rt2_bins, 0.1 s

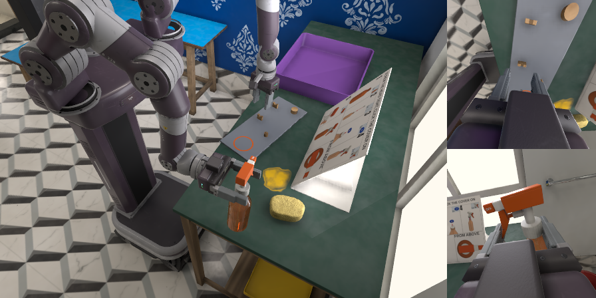R 523 -128 211, 100 4 1, 4 -100 1, 76. L 376 311 95, 0 0 -100, 96 -27 0, 46. Base. Camera 656 -504 814, -31 57 -76, 88 48 0

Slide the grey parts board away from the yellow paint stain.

0 136 126 122 105 126 132 54 128 128 128 128 128 128 131 128 128 128
